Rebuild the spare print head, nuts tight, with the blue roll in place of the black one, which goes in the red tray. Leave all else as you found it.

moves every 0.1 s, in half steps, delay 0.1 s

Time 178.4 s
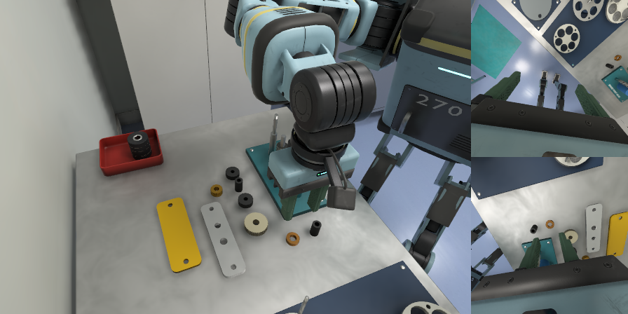C545 R525607323500600500406501466037e506555398 L590573293499600500423499563110e664533280

R500554500
R501534502
R500516500
R500506500
hold
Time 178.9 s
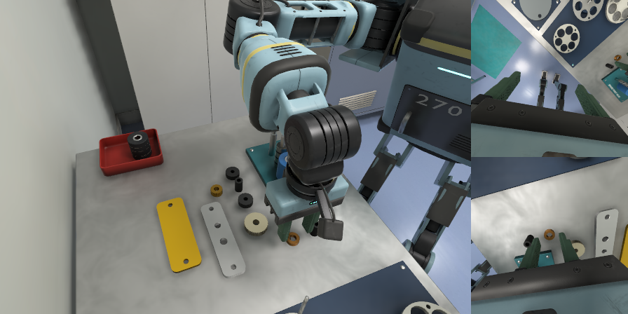C545 R524617323500600500406500466037e506559398 L590573293499600500423499563110e664533280

hold
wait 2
R500510500
R500522500
R501528502
R500524500
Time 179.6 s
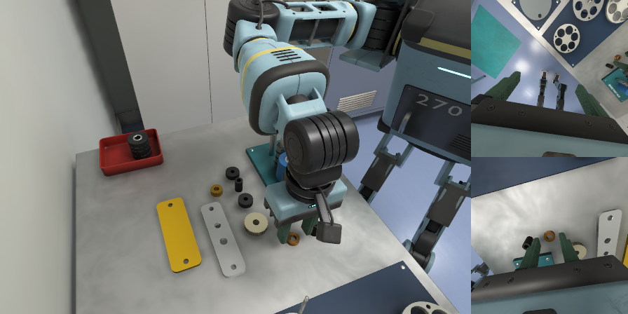C545 R524620323500600500406500466037e506561398 L590573293499600500423499563110e664533280

R500514500
hold
hold
R500500500500500500462
hold
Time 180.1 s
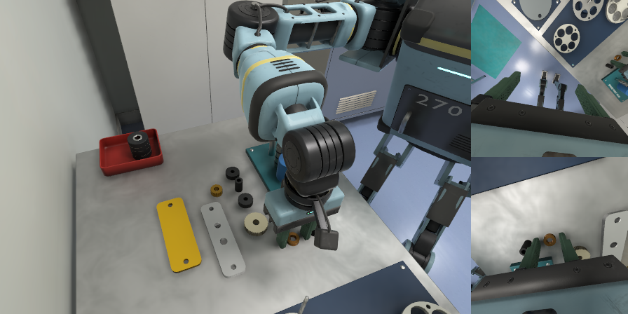C545 R525623323500600500406500466037e506562398 L590573293499600500423499563110e664533280

hold
hold
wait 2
R500494500
R500484500
R500464500
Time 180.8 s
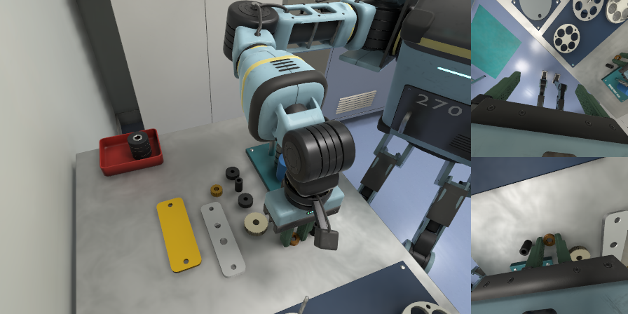C545 R524622323500600500406500466022e506562398 L590573293499600500423499563110e664533280

R500444500e503468501
R500428500e507460503 Le501496502
R500422507e504460509
R501422523
R499418539
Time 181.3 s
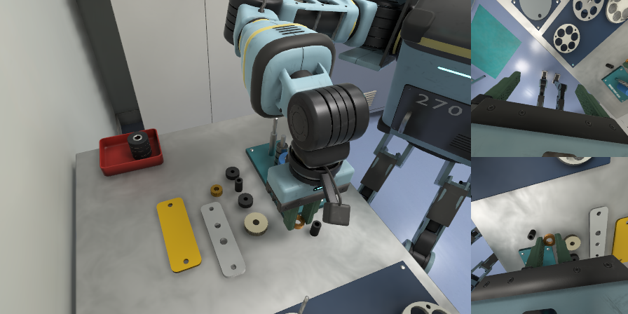C545 R525607324500600500406500466022e506554399 L590573293499600500423499563110e664532280

R501426559
R501432574
R502452578
R503476580
R503504577
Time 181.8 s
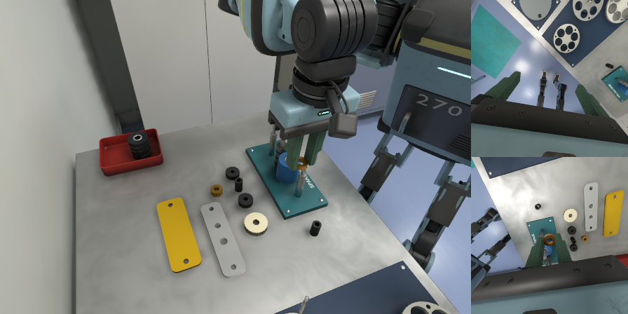C545 R525588340500600499406500466022e503547413 L590573293499600500423499563110e664532280

R504522572e487510567
R502534557
R502536539
R502530521
R500516507
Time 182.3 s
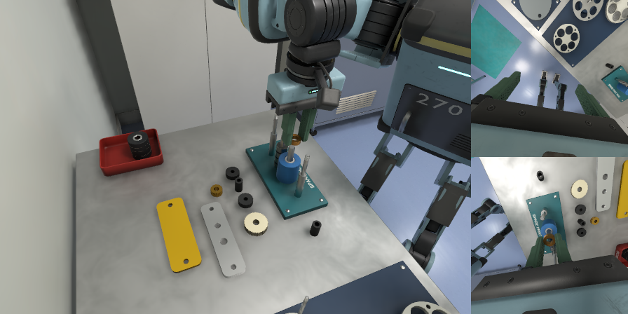C545 R526595357500600500406500466022e500551430 L590573293499600500423499563110e664532280

hold
hold
R500500500
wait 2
R498504501
R498508501
R500510500
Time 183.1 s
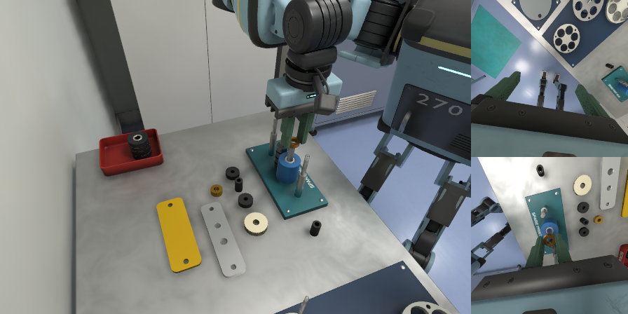C545 R526596358500600500406500466022e500551430 L590573293499600500423499563110e664532280

R500510500
R500510500
R500508500
hold
R500502500
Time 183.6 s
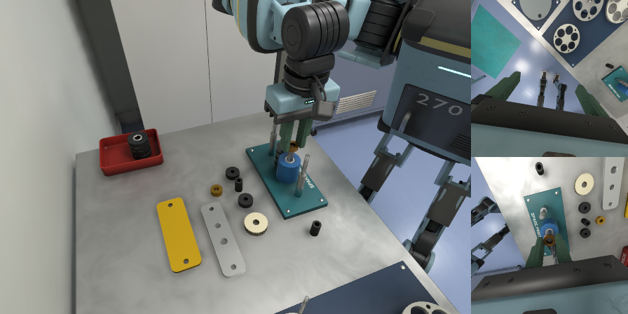C545 R526599358500600500406500466022e499553430 L590573293499600500423499563110e664532280

hold
hold
hold
R500510500
R500520500
R500530500
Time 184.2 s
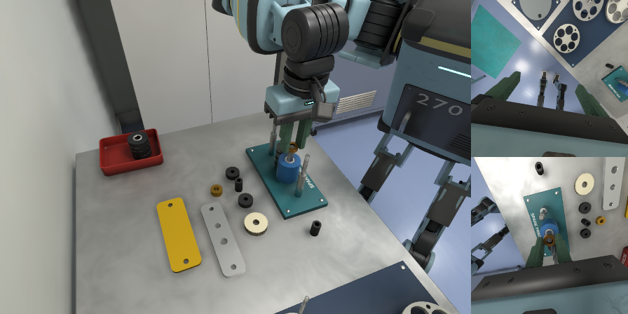C545 R525600358500600500406500466022e499553430 L590573293499600500423499563110e664532280

R500532500
R500524500
R501514502
hold
hold
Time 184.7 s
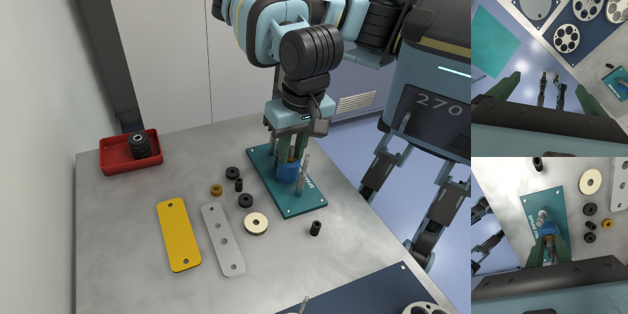C545 R526606358500600500406500466023e499556430 L590573293499600500423499563110e664532280

R500502500502500499515
R500500500
R500500500500500500500
hold
hold
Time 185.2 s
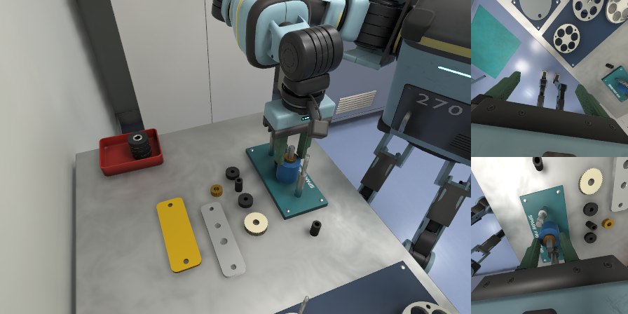C545 R526607358500600500406500466037e499556430 L590573293499600500423499563110e664532280

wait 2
R500494500
R500484500
R500464500e504480499
R499448498500500500516e506472501
R495448496
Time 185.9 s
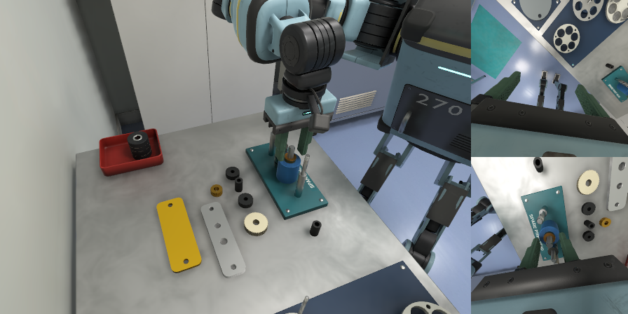C545 R526603358500600500406500466037e499554430 L590573293499600500423499563110e664532280

R492458491
R478474478
R464490464
R453500452
R449506445
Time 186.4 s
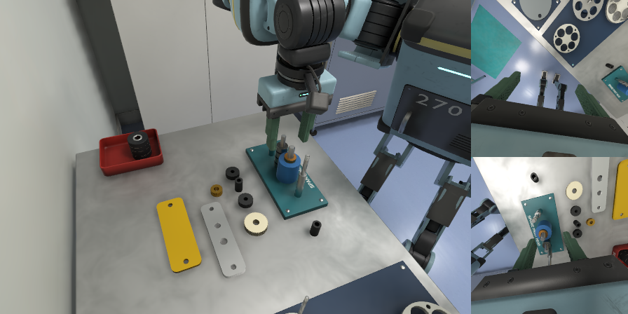C545 R520593352501600500406500466053e500551425 L590573293499600500423499563110e664532280

R446520445e504506456
R445536443e506506458
R445552443e505518453
R446562445
R446566445
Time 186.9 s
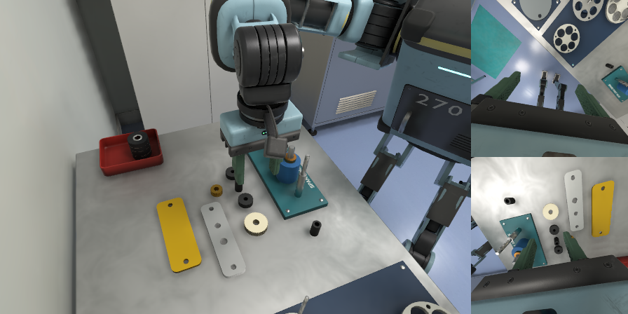C545 R505602337501600500406501466053e502555412 L590573293499600500423499563110e664532280

R447564446499500503500
R457554457
R468542466
R478526478
R491514489
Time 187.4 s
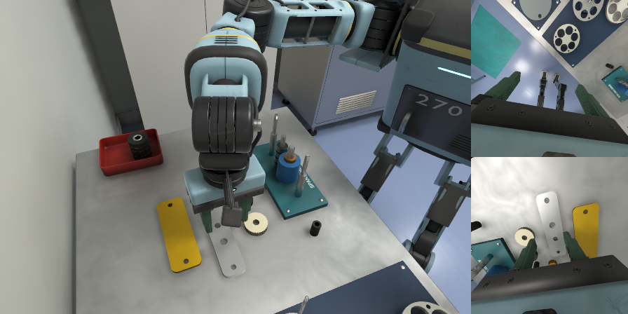C545 R493616325501600500406501466053e504562401 L590573293499600500423499563110e664532280

R497504495
hold
hold
hold
hold
R501512502
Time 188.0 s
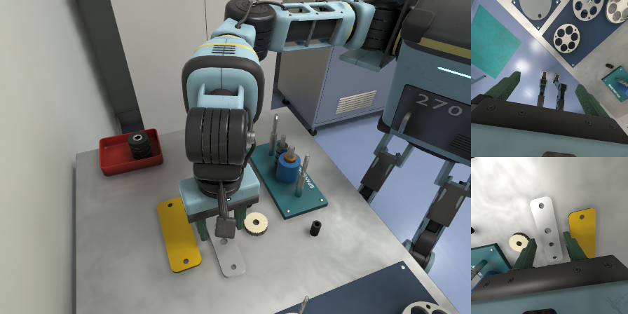C545 R493617324500600500406500466053e504562400 L590573293499600500423499563110e664532280

R503524501
R502528499
R499522498
R500514500
hold
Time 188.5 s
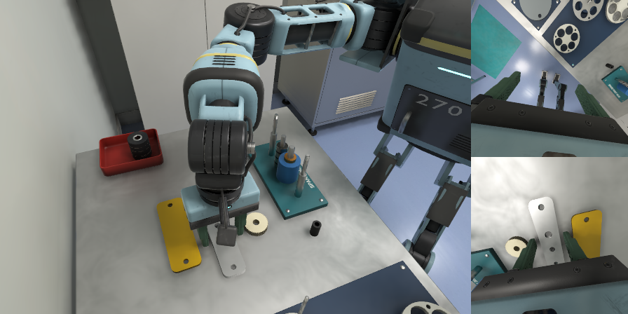C545 R493622324500600500406500466053e504565400 L590573293499600500423499563110e664532280

hold
R500500500500500500460
R500500500500500500460
R500500500500500500460
R500500500500500500490
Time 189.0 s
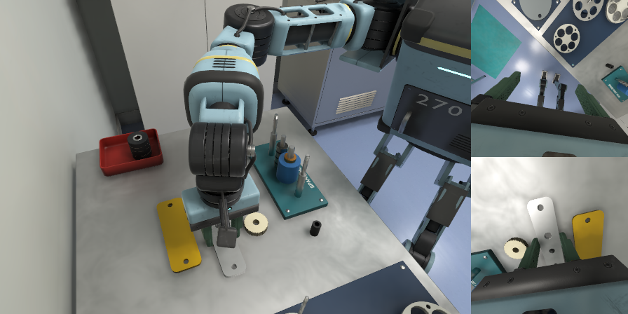C545 R493623324500600500406500466039e504565400 L590573293499600500423499563110e664532280

R500500500500500500490
R500500500500500500490
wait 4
R500494500
R500488500
R501468502
R503452505
R512434514
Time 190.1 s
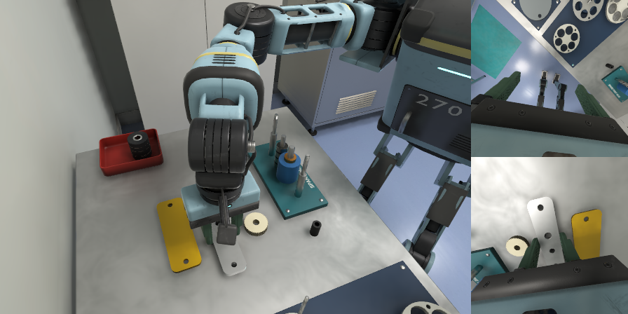C545 R493618324500600500406500466039e504562401 L589573293499600500423499563110e664532280

R521428524
R533426538
R542426549e492458546
R546426554
R548430554
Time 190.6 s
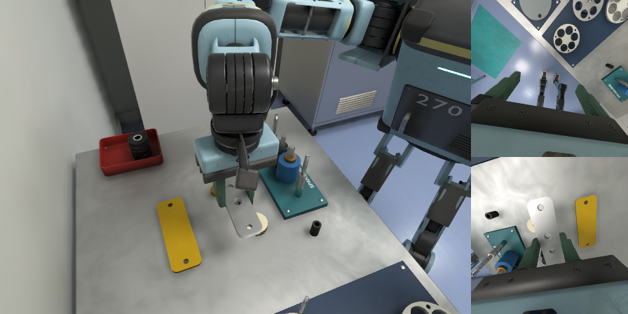C545 R501599334500600500406499466039e502552412 L590573293499600500423499563110e664532280

R548442554
R548456557
R548474557
R549490556
R548498554e497494543
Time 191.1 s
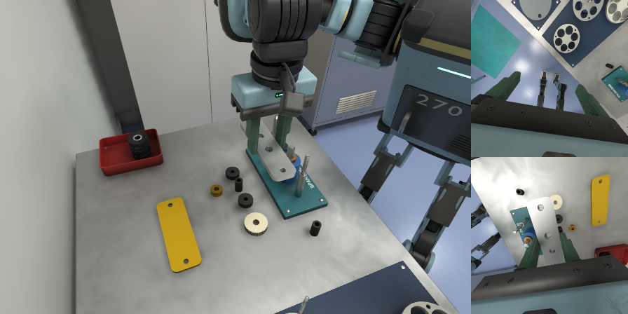C545 R514587349499600500406499466039e501548424 L590573293499600500423499563110e664532280

R543500550
R537506540501500497500
R527514530
R517514518
R508510509
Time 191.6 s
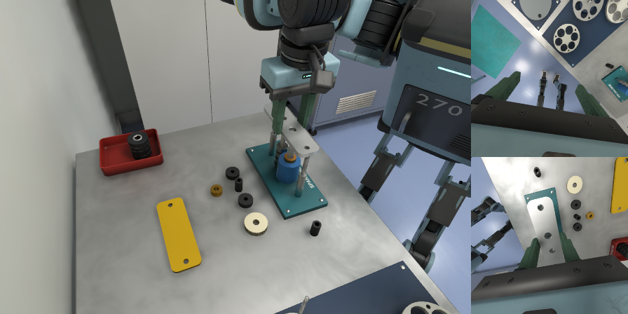C545 R524589360500600500406500466039e500549432 L590573293499600500423499563110e664532280

R502506503
R501502502
hold
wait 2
R499502498
R501506497
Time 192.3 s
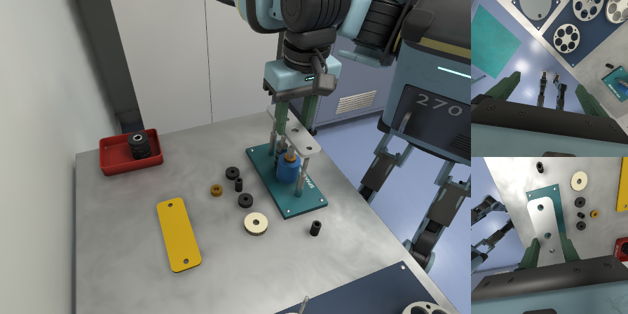C545 R525590361500600500406500466039e500549433 L590573293499600500423499563110e664532280

R502510499
R502512499
R500510500
R500508500
hold
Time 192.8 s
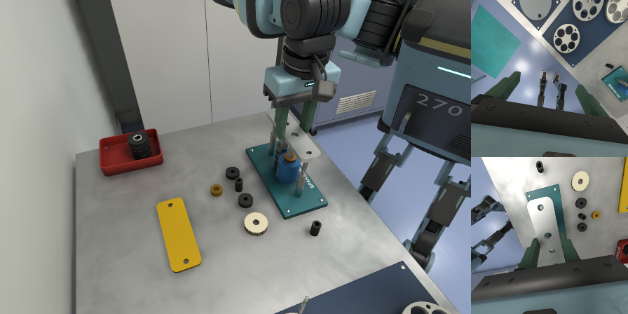C545 R525592360500600500406500466039e500551432 L590573293499600500423499563110e664532280

hold
hold
R500506500
R500516500
R500532500
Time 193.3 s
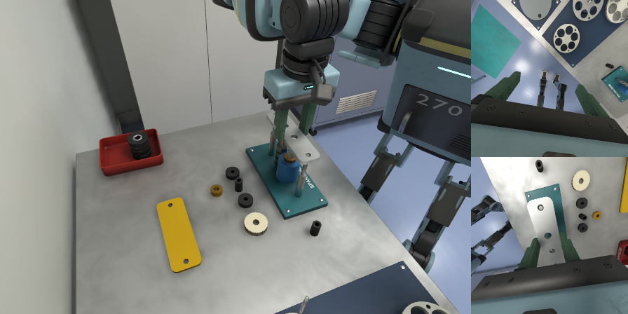C545 R525595360500600500406500466039e500552433 L590573293499600500423499563110e664532280

R502542499
R502542499
R500534500e498510504
R500520500e499502503
R500508500
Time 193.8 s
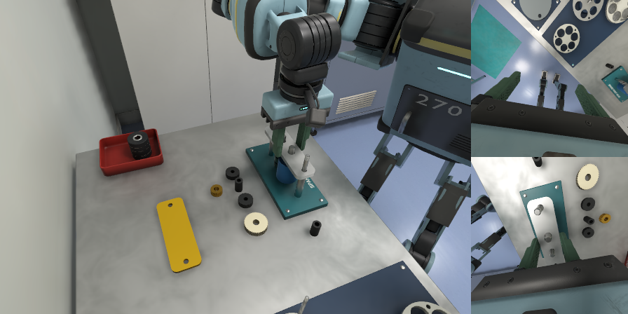C545 R525604360500600500406500466039e499555433 L590573293499600500423499563110e664532280

hold
hold
hold
R502502499500500500514
hold
R500500500
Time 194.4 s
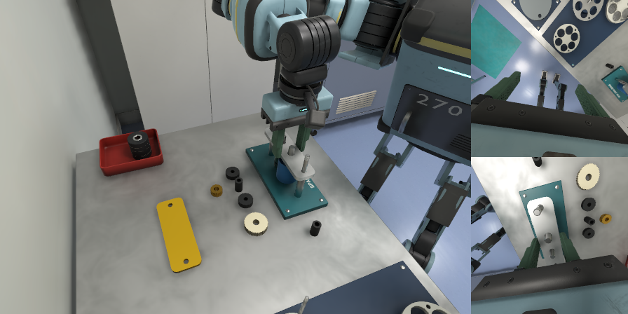C545 R525604360500600500406500466053e499555433 L590573293499600500423499563110e664532280

hold
hold
hold
R500492500
R500480500
R499458498
